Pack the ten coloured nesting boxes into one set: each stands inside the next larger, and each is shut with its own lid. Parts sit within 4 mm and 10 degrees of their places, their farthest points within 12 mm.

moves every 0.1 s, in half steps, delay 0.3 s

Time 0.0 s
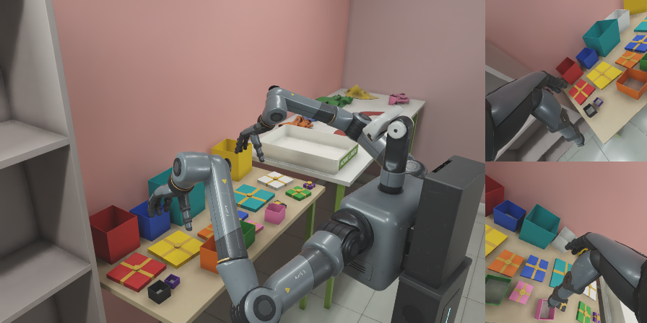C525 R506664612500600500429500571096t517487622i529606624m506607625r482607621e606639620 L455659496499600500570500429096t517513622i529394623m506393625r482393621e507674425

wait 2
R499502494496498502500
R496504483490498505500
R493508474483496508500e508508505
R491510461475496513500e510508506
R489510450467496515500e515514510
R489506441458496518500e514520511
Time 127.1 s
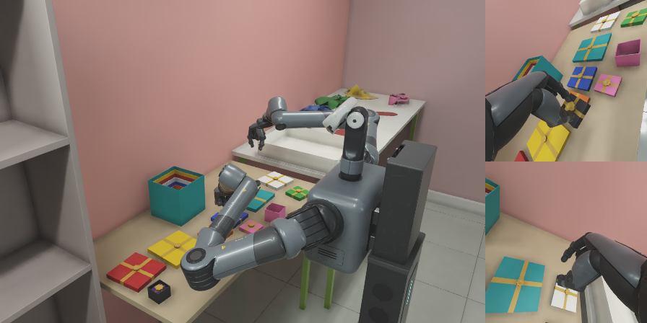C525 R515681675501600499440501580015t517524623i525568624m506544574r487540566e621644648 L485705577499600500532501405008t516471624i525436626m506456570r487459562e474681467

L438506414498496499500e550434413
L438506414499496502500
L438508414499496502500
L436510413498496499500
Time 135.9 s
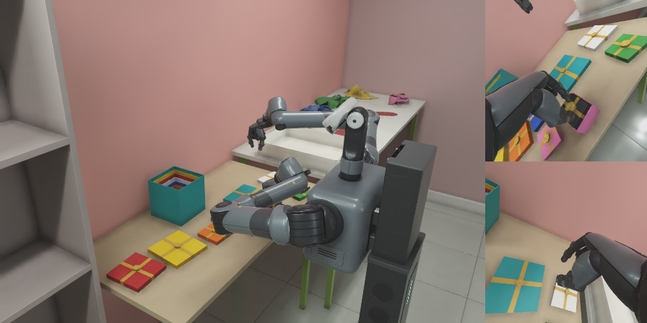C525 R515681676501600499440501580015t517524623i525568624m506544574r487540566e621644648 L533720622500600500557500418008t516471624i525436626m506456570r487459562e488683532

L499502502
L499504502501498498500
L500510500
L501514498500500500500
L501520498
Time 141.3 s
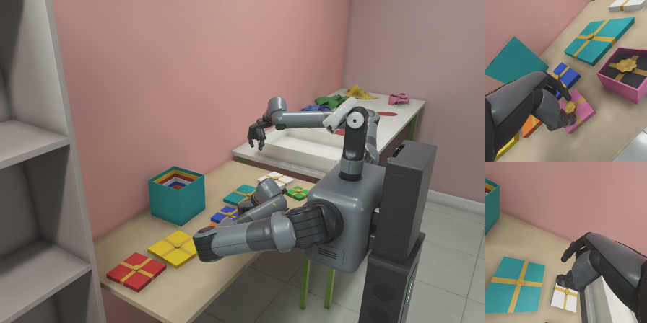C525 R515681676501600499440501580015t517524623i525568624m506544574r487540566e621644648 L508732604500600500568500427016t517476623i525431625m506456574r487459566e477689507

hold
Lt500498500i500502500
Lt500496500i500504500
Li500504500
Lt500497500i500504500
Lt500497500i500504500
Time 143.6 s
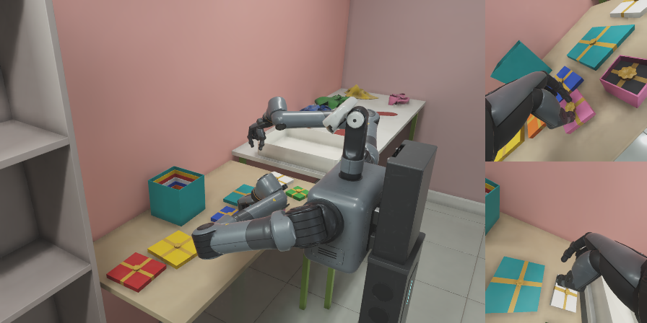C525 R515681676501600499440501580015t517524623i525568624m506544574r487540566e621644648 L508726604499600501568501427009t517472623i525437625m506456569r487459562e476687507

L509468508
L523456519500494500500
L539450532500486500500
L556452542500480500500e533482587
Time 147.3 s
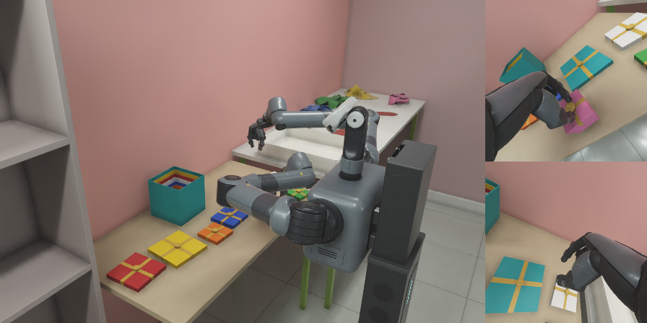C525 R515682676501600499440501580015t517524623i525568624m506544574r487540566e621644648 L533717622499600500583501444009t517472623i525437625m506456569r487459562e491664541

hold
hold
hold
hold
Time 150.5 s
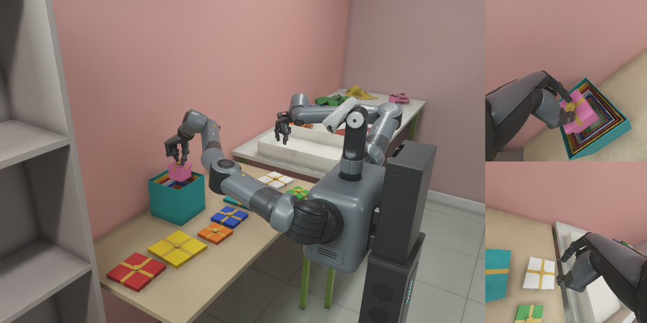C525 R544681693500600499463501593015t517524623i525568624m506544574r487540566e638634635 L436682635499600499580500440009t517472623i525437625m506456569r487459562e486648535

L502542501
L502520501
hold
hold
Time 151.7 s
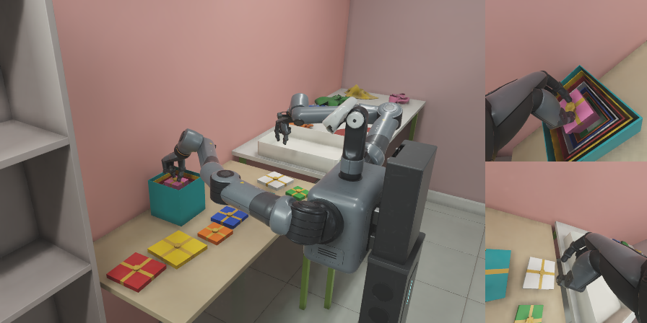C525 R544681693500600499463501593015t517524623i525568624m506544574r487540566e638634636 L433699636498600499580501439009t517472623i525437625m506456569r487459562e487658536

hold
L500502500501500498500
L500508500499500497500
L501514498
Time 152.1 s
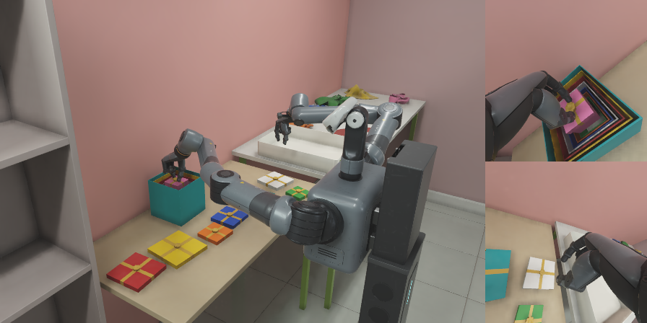C525 R544681693500600499463501593015t517524623i525568624m506544574r487540566e638634636 L433699636498600499580501439009t517472623i525437625m506456569r487459562e487658536

L503518499
L498528499
L500538500
L500542500e500514496
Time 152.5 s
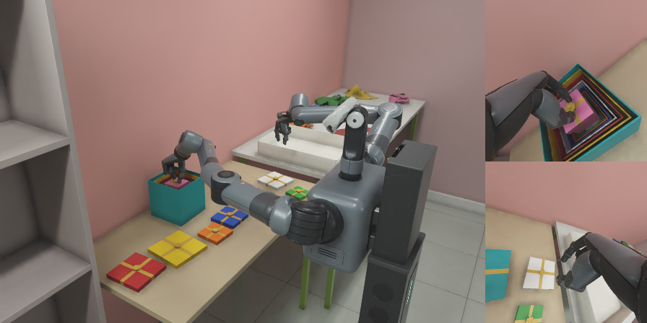C525 R544681693500600499463501593015t517524623i525568624m506544574r487540566e638634636 L433701636499600499580500439009t517472623i525437625m506456569r487459562e487659537

L500538500
L500530500
L501522498
hold
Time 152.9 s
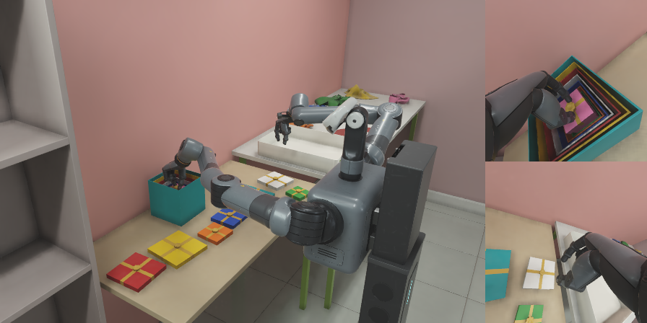C525 R544681693501600499463501593015t517524623i525568624m506544574r487540566e638634635 L433709636499600499580500439009t517472623i525437625m506456569r487459562e487662537

L500502500
hold
hold
hold
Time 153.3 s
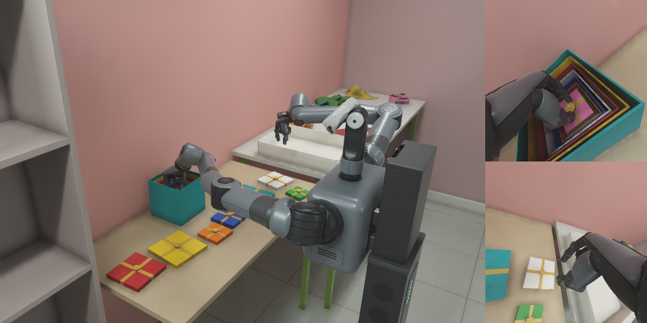C525 R544681693500600499463501593015t517524623i525568624m506544574r487540566e638634635 L433713636499600499580500439009t517472623i525437625m506456569r487459562e487664537

hold
hold
L499500497503500499500
L499502497504502498500
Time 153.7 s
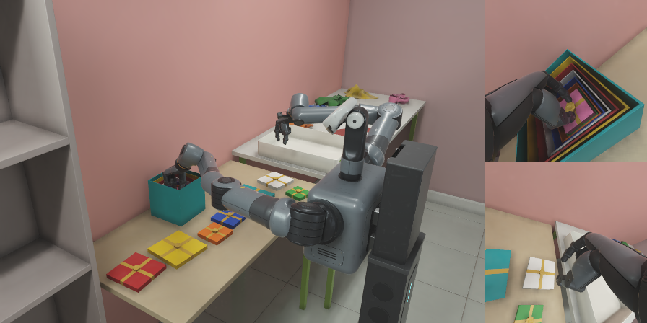C525 R544681693500600499463501593015t517524623i525568624m506544574r487540566e638634635 L433713636499600499580500439009t517472623i525437625m506456569r487459562e487664537

L499508497
L500514500501500498500
L500518500
L500520500
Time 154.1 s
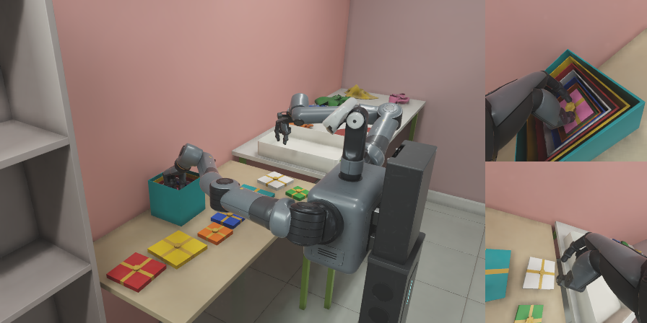C525 R544681693500600499463501593015t517524623i525568624m506544574r487540566e638634636 L433713636500600501579500439009t517472623i525437625m506456569r487459562e486664536

hold
L500504500
hold
hold
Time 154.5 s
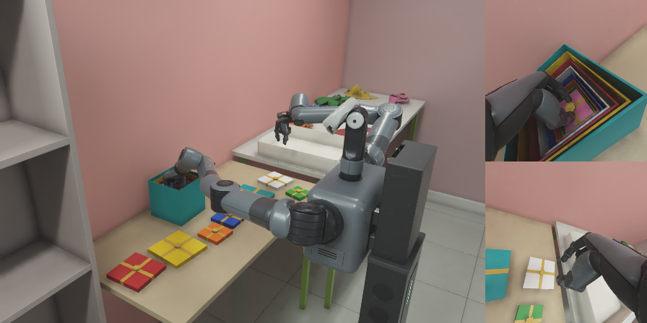C525 R544681693500600499463501593015t517524623i525568624m506544574r487540566e638634635 L433717636501600501579500439009t517472623i525437625m506456569r487459562e487666536

hold
hold
Lt501497499i500503499
Lt500499500i500501500
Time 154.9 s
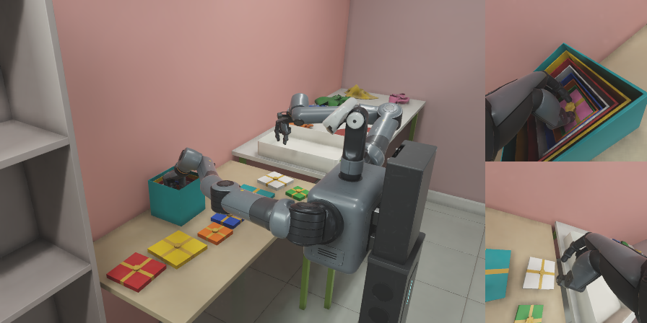C525 R544681693500600499463501593015t517524623i525568624m506544574r487540566e638634635 L433717636501600501579500439009t517472623i525437625m506456569r487459562e487667536

Lt500501500i500499500
Lt500501500i500499500
Lt500502500i500498500
L501500498t500503500i500497500
Lt500503500i500495500m500500501r500500501
Lt500501500m500500503r500500503
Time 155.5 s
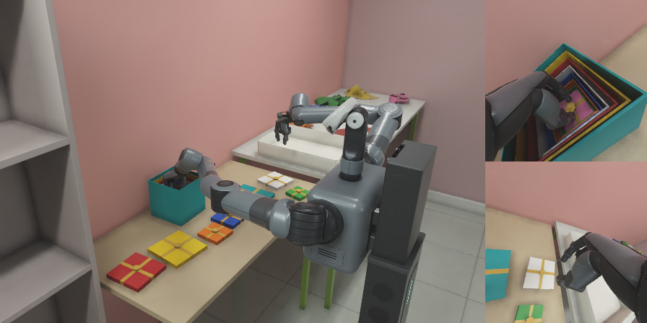C525 R544681693500600499463501593015t517524623i525568624m506544574r487540566e638634635 L433717636501600501579500439011t517474623i525436625m506456569r487459562e487667536

Lm500500504r500500504
Lm500500504
Lr500500502
hold
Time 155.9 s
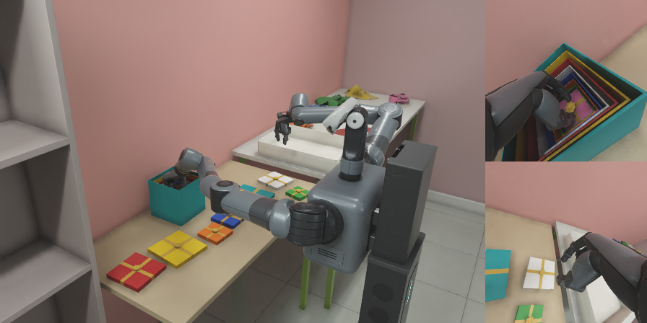C525 R544681693500600499463501593015t517524623i525568624m506544574r487540566e638634635 L433717636501600501579500439016t517476623i525431625m506456570r487460563e487667536

Lt500501500
hold
hold
L500498500
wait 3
R510514492500498500500 L499480497
R519530484500496500500 L499456494
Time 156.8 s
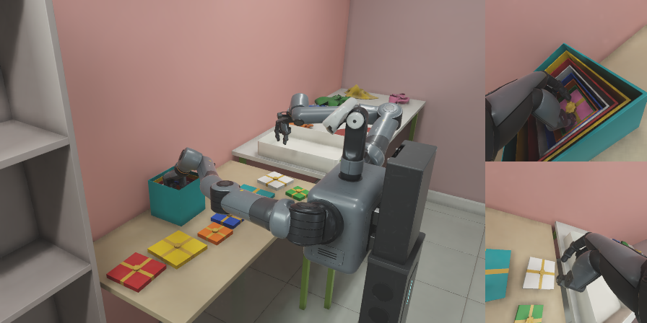C525 R544681693500600499463501593015t517524623i525568624m506544574r487540566e638634635 L433717636501600501579500439017t516477623i526431625m506456574r487460566e487667536

R530548474500494500500 L496428483
R536562468500492500500 L496414469500498500500
R542572463500488500500e532480461 L490412449500496500500e459454441
R545576462500484500500e530480460 L487420430500494500500
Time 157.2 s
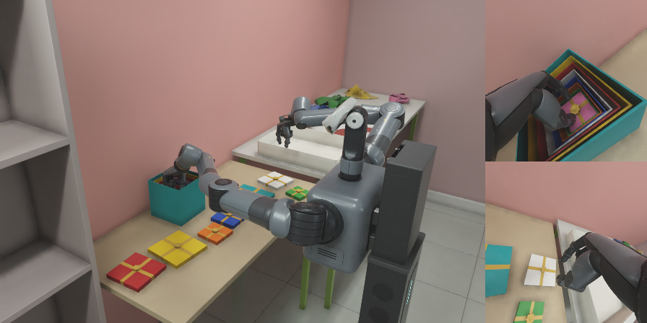C525 R547686691501600499461501592015t517524623i525568624m506544574r487540566e640633633 L432711635501600501579500439017t516477623i526431625m506456574r487460566e486665535

R544580464500484500500e522480464 L485434415498492499500
R543584465500484500500e514484473 L483444407498490499500
R536584468500486500500 L480460400499488497500
R530584474500488500500 L480470396499488497500
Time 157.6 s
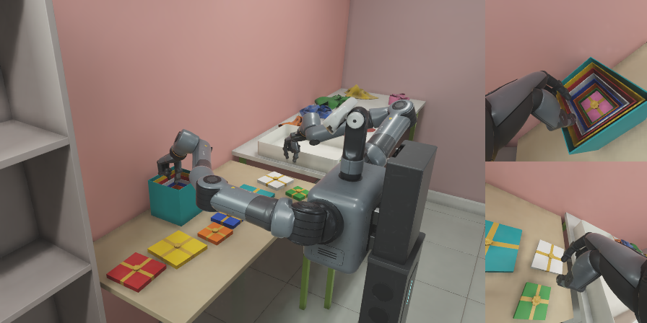C525 R556701683501600500453501588015t517524623i525568624m506544574r487540566e647628625 L430693623500600501581501442017t517477623i526431625m506456574r487460566e477656523

R521576482500490500500 L480480393498488499500
R515564488499492502500 L480484393498488499500
R509550494 L481490391498488499500
R504534498 L479494390498488499500e502492409
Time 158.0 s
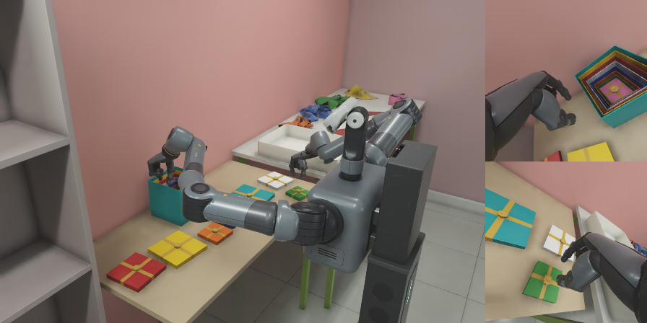C525 R563719677501600500444500583015t517524623i525568624m506544574r487540566e648626622 L426684602500600501586501449017t516477623i526431625m506456574r487460566e470652503

R498518499 L479494390499488497500e510488409
L479494390499488497500e516490411
L480492393498488499500e519488420
L482492397498490499500
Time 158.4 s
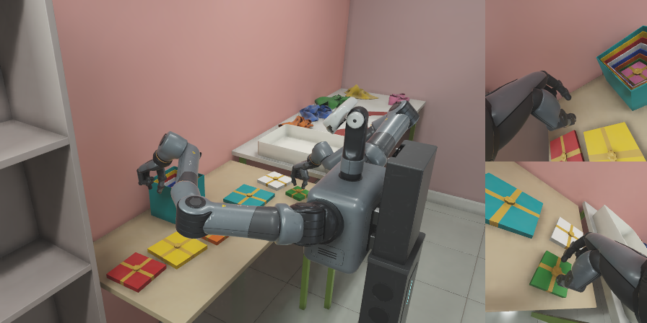C525 R564729676500600500442500581015t517524623i525568624m506544574r487540566e647629625 L421682579499600501590501456017t516477623i526431625m506456574r487460566e469651483

L483492407498492499500
L485494422
L488496443500496500500
L492498460
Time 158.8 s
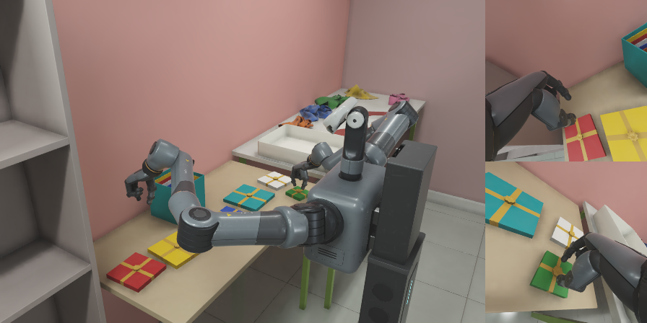C525 R564729676500600500442500581015t517524623i525568624m506544574r487540566e647629626 L417680556500600501593500464017t516477623i526431625m506456574r487460566e473649465

R502500501 L497498479
hold
L500500500
hold
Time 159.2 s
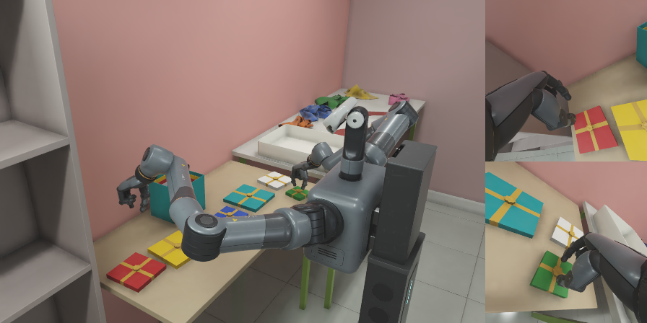C525 R564729676500600500442500581015t517524623i525568624m506544574r487540566e647629626 L415680545500600501594501466017t516477623i526431625m506456574r487460566e477647455

hold
R498506499
R498512499499500497500
R500514500
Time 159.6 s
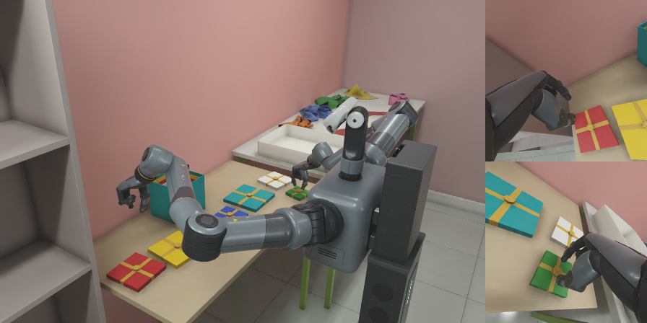C525 R565729676500600500442500582015t517524623i525568624m506544574r487540566e647629626 L415680545500600500594500466017t516477623i526431625m506456574r487460566e477647455

R502514501
R500516500
R498514499
R500508500
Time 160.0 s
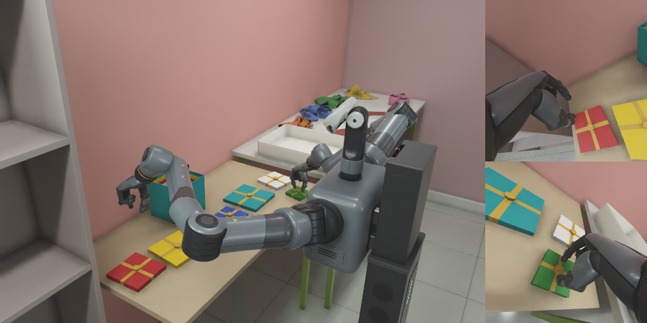C525 R564731676501600499442501582015t517524623i525568624m506544574r487540566e646630627 L414680545500600500594500466017t516477623i526431625m506456574r487460566e477647455

hold
hold
Rt500502500i500499500
R500500500t500504500i500497500
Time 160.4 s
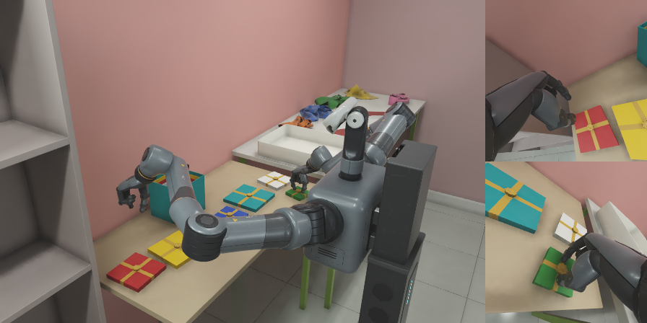C525 R564734676501600499442501581015t517524623i525568624m506544574r487540566e646632629 L414680545500600500594500466017t516477623i526431625m506456574r487460566e477647455

Rt500504500
Rt500504500i500497500
Rt500504500i500497500
Rt500501500i500499500
Rt501502499i500498499m500500499r500500499
Rm500500497r500500497
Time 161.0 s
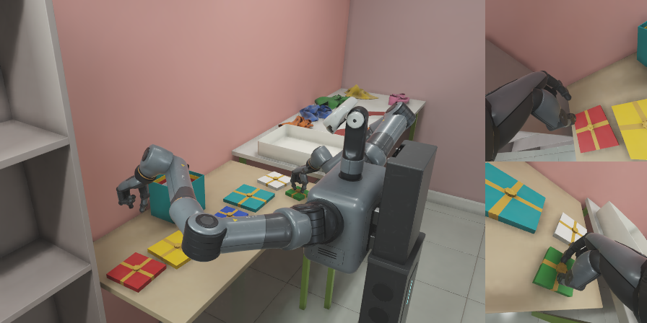C525 R564734676501600499442501582010t517528623i525566624m506544574r487540566e646632629 L415680545500600500594500466017t516477623i526431625m506456574r487460566e477647455

Rt501504499i500497499
Rt500503500i500497500m500500497r500500497
Rm500500497r500501498
Rr500501498
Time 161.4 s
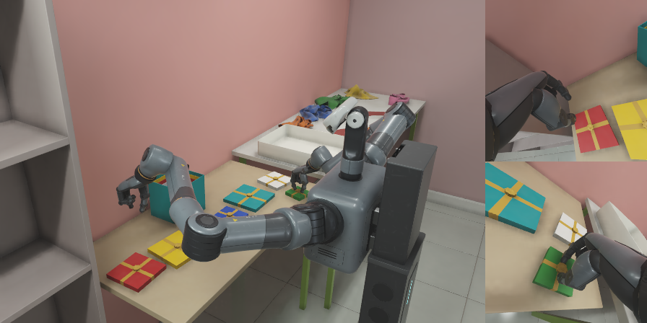C525 R564734676501600499442501582009t517528623i525565624m506544573r487540565e646632629 L415680545500600500594500466017t516477623i526431625m506456574r487460566e477647455

hold
Rt501504499i500497499
hold
hold
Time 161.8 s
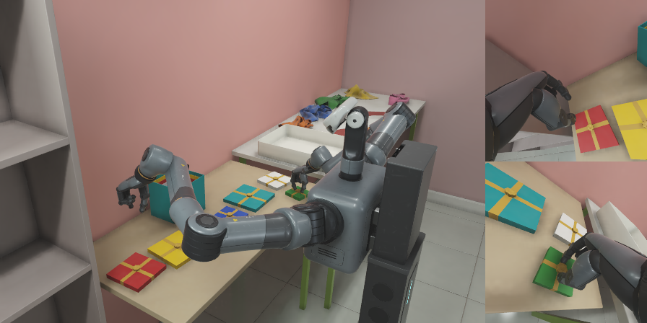C525 R564734676501600499442501581009t517529624i525565625m506544569r487541562e646632628 L415680545500600500594500466017t516477623i526431625m506456574r487460566e477647455

R500494500
R500486500
R500476500
R501470498
R499478497
R500492500
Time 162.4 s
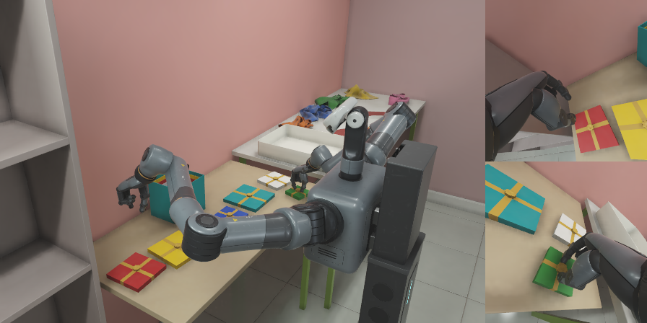C525 R564732676501600499442501582009t517529623i525565624m506544569r487541561e646631628 L414680545500600500594500466017t516477623i526431625m506456574r487460566e477647455

hold
hold
hold
hold
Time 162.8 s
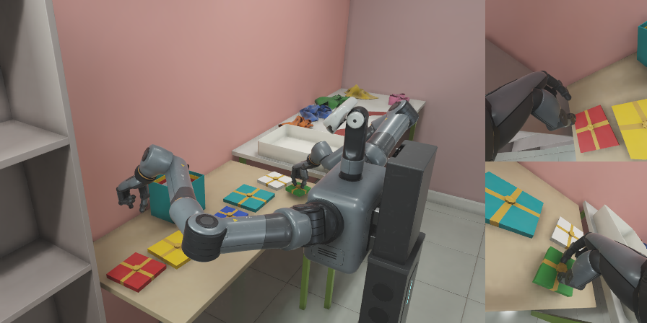C525 R564728675501600500442501582009t517529623i525565624m506544569r487541561e647629626 L415680545500600500594500466017t516477623i526431625m506456574r487460566e477647455

R497480498
R490458496
R470438491500498500500
R448428484500496500500
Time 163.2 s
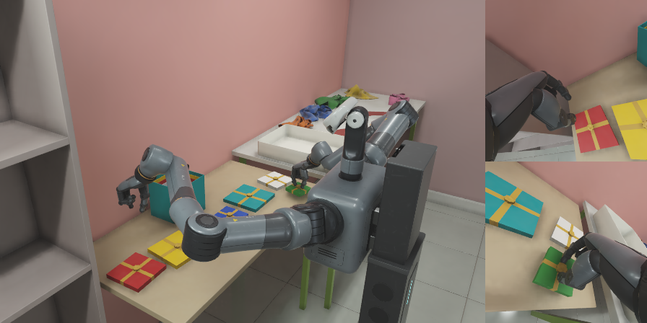C525 R564728676501600499442501582009t517529623i525565624m506544569r487541561e647629626 L415680545500600500594500466017t516477623i526431625m506456574r487460566e477647455

R429432477500496500500
R415444473500496500500
R406456470500494500500
R403462470500494500500
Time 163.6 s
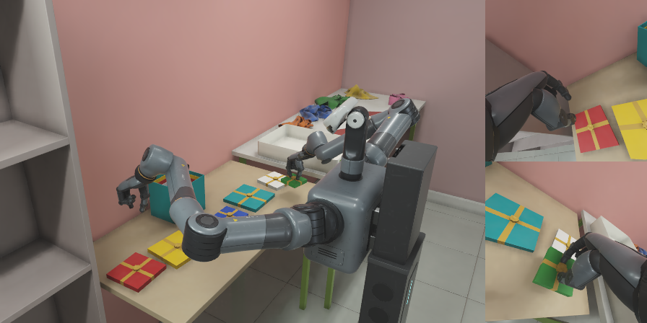C525 R556715673501600499441501581009t517529623i525565624m506544569r487541561e647627623 L415680545500600500594500466017t516477623i526431625m506456574r487460566e477647455

R400468471500494500500
R400472468500494500500
R400472468502494501500
R400472468502494501500e412550551
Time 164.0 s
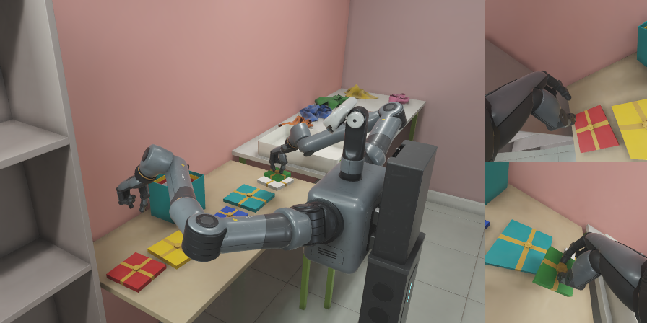C525 R536705667501600499438501578009t517529623i525565624m506544569r487541561e641633633 L415680545500600500594500466017t516477623i526431625m506456574r487460566e477647455

R399474470500494500500e405542542
R398474467500492500500
R398474467502492501500
R400472468502494501500
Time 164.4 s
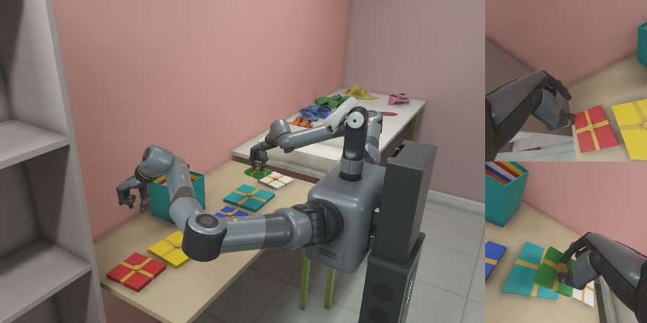C525 R515700661502600500434501575009t517529623i525565624m506544569r487541561e625645646 L415680545500600500594500466017t516477623i526431625m506456574r487460566e477647455

R401472469502494501500
R400474468500492500500t500503499i500496499
R400474468499492502500
R400474468501494503500e401500478
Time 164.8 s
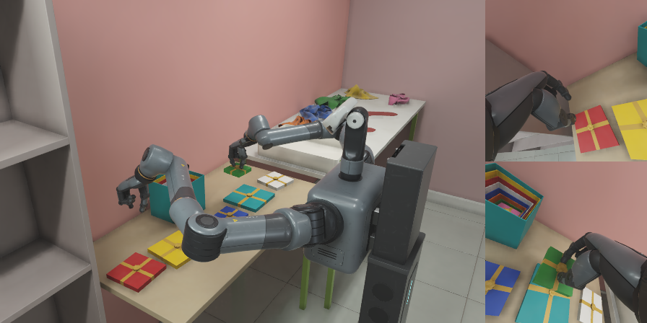C525 R493694654502600500430501572009t517529623i525565624m506544569r487541561e602652652 L414680545500600500594500466017t516477623i526431625m506456574r487460566e477647455

R400474468502494501500e401492469
R400474468502494501500
R400478468501494503500
R400484468501494503500
